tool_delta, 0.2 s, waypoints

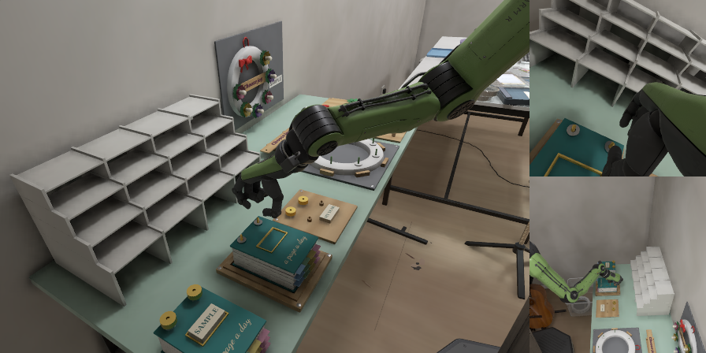R -38 431 548, -10 99 -13, -83 -1 56, 18, tips 17 24 107, 17 70 108, 6 43 74, -10 40 66. Base. Camera 518, -3 53 85, 100 5 0

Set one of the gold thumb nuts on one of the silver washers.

R502499488500500502499t500500500i501500500m500500500r500500499 B500500500
